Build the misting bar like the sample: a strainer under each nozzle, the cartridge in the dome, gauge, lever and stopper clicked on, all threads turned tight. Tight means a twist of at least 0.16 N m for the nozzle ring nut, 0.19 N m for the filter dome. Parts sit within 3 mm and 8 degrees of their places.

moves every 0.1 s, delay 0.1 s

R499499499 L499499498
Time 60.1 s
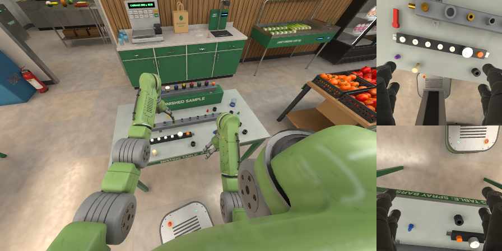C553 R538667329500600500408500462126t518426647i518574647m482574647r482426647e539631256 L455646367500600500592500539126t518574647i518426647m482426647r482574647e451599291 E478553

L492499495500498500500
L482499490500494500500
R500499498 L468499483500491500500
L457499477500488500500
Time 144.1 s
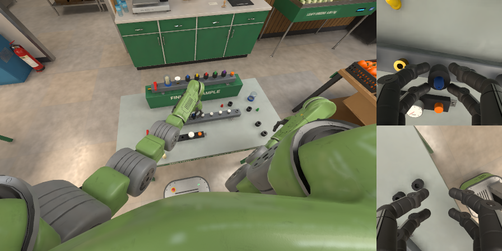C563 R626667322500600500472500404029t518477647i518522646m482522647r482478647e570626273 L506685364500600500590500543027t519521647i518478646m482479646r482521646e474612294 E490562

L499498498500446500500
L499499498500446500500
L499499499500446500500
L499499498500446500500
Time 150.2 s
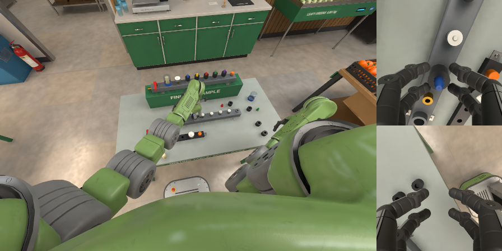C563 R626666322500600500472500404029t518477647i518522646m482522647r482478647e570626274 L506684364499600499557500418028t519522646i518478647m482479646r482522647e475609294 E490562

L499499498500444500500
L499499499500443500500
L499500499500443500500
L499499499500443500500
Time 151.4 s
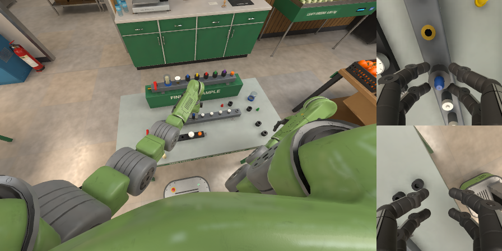C563 R626666322500600500472500404029t518477647i518522646m482522647r482478647e570626274 L506684364500600500497500600027t519521646i518478647m482479646r482522647e474613294 E490562

L499499499500444500500
L499499499500443500500
L499499499500443500500
L499499498500444500500
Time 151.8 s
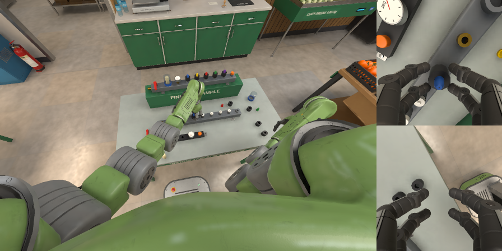C563 R626666322500600500472500404029t518477647i518522646m482522647r482478647e570626274 L506684364500600500422500563027t519521646i518478647m482479646r482522647e474613294 E490562

L500499499501444500500t500496500i500505500m500504500r500495500
L499500498500444500500
L499499498500454500500t500496500i500506500m500504500r500495500
L499498499500476500500t500496500i500505500m500504500r500495500
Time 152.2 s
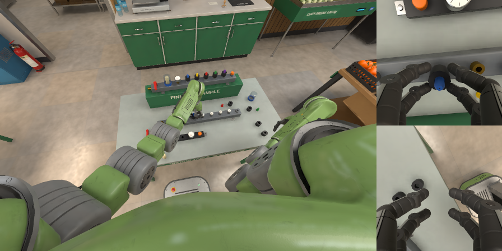C563 R626666322500600500472500404029t518477647i518522646m482522647r482478647e570626274 L506684364500600500401500483021t519518646i518481647m482481646r482519647e474614293 E490562

L499499499500496500500t500497499i500505498m500505499r500494498
L499499498500508500500t500489496i500517493m500516494r500483493
L499499498500521500500t500486494i500523489m500522490r500477489
L499499498500538499500t500490495i500518492m500517492r500482492
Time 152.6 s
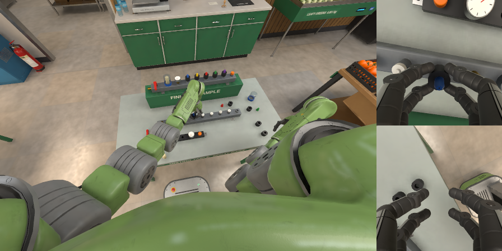C563 R626666322500600500472500404029t518477647i518522646m482522647r482478647e570626274 L506684364500600500404500472010t519513645i518487646m482486646r482514646e474614293 E490562

L499498498500551499500t500493497i500514494m500513494r500486494
L499498498501556500500i500513494
L499498498501557500500t499492497i500515493m500514494r500484493
L499498498500556500500t499491496i500517492m500516493r500482492
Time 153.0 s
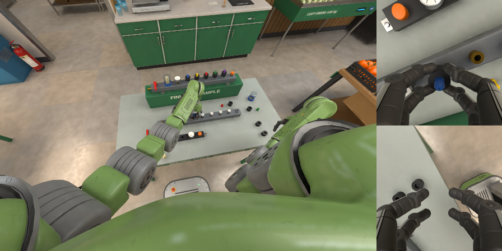C563 R626666322500600500472500404029t518477647i518522646m482522647r482478647e570626273 L506684364500600500407500536008t519512645i518488645m482487645r482513646e474614293 E490562

L499498499500556500500m500517492r500481491
L499498499500556500500m500516493r500482492
L499498498500557500500i500516492
L499498498500557500500r500483492
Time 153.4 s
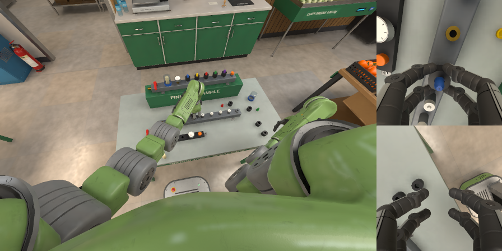C563 R626666322500600500472500404029t518477647i518522646m482522647r482478647e570626273 L506685364500600500475500597008t519512645i518488645m482487645r482513645e474612294 E490562

L499498499500556499500m500515493
L499498498500556499500
L499498498501546500500
L500498498501523500500
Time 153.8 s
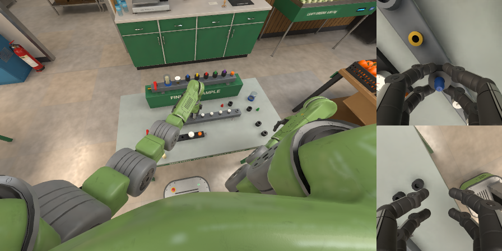C563 R626666322500600500472500404029t518477647i518522646m482522647r482478647e570626273 L506685364500600499548501588007t519512645i518488645m482488645r482513645e474612294 E490562

L500497498500506500500
hold
hold
L500498498500516500500
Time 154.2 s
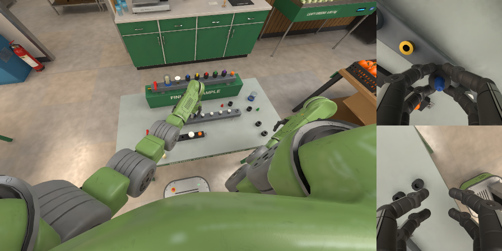C563 R626666322500600500472500404029t518477647i518522646m482522647r482478647e570626273 L506685364500600500565500576008t519512645i518488645m482488645r482513645e474611293 E490562

L499498498500529500500
L499497499500521500500
L499497500501508500500
Lt497496498i500516493m500509495r500486494
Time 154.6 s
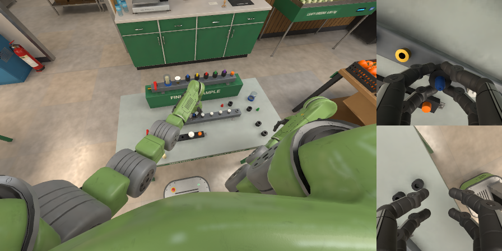C563 R626666322500600500472500404029t518477647i518522646m482522647r482478647e570626274 L506685363500600499582501557006t522509644i518487645m482492644r482512645e474611294 E490562

Lt497497498i500514494m500507496r500488495
Lt497498499i500513495
Lt497501500i500508497m500502499r500493498
Lt497507502i500499500m500493501r500502500
Lt497511502i500493501m500488502r500509501
Lt497512502i500492501m500487502r500509501
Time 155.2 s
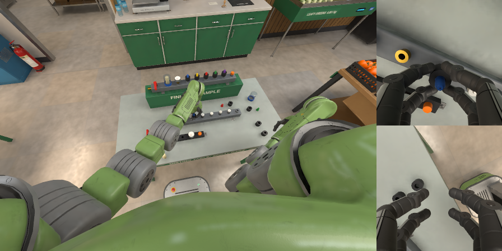C563 R626666322500600500472500404029t518477647i518522646m482522647r482478647e570626274 L506685364500600500583500556010t521511644i518485646m482488645r482514645e474611294 E490562

L499499499500501500500t498510502i500493501m500489502r500508501
Lt499504501i500497500m500495501r500504501
Lt499500500i500499500m500499500r500501500
L499498498t500499500
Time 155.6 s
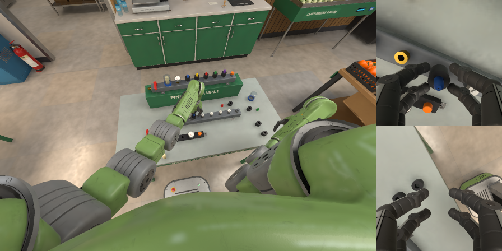C563 R626666322500600500472500404029t518477647i518522646m482522647r482478647e570626274 L506684364500600500583500555029t518523647i518478646m482477647r482522646e474611294 E490562

L499492498t500499500r500499500
L499485498m500501500
L499478498
L498472498
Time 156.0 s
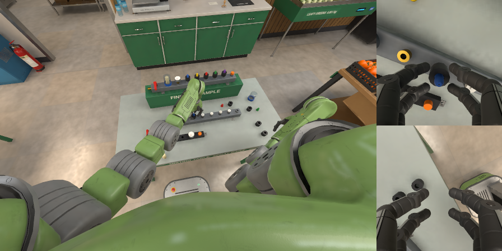C563 R626666322500600500472500404029t518477647i518522646m482522647r482478647e570626274 L506681364500600500583500555028t518522647i518478646m482478646r482522646e474611293 E490562

L491468495500498500500
L481467493500496500500
L467474488499495500500
L455483484499494500500
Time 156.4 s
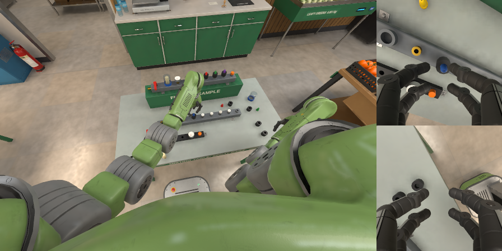C563 R626666322500600500472500404029t518477647i518522646m482522647r482478647e570626274 L502668362500600501582500558028t518522647i518478646m482478646r482521646e471611291 E490562

L449492482499493500500
L448497482499492500500
L452500483499493501500
L457501485499494501500
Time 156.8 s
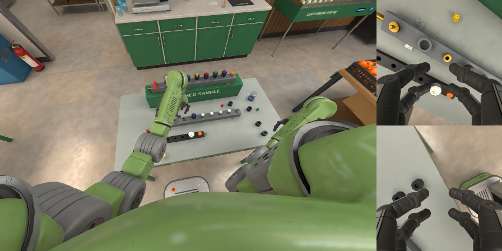C563 R626666322500600500472500404029t518477647i518522646m482522647r482478647e570626274 L482663355501600500575499566028t518522647i518478646m482478646r482521646e461617282 E490562

L466503488499495501500
L476505491
L487504495
hold
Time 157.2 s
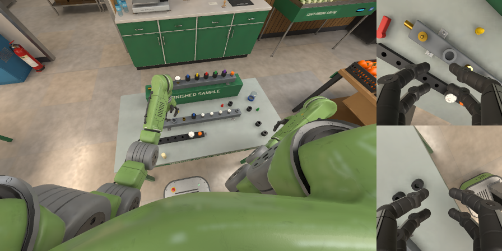C563 R626666322500600500472500404029t518477647i518522646m482522647r482478647e570626274 L468665350500600500571500571028t518522647i518478646m482478646r482521646e455620276 E490562

hold
hold
hold
B501496500
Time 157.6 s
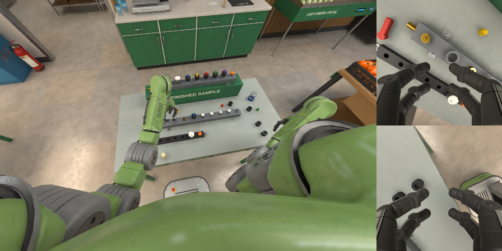C563 R626666322500600500472500404029t518477647i518522646m482522647r482478647e570626274 L467665350500600499571501571028t518522647i518478646m482478646r482521646e454621276 E490562

B503490500
B505483500
B507476500
B508469500
